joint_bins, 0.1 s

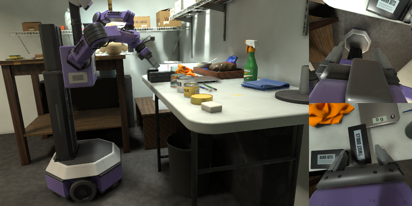R joints 138 60 60 128 56 82 44, 507 -204 842, 62 1 -79, 1 -100 0, 84. L joints 159 10 56 95 7 -98 87, 380 0 936, 0 0 -100, 0 -100 0, 94. Torso joints 485. Camera 258 -1555 952, 16 96 -24, 98 -18 -4

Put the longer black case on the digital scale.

128 128 128 128 128 128 128 227 128 128 128 128 128 128 128 255 128
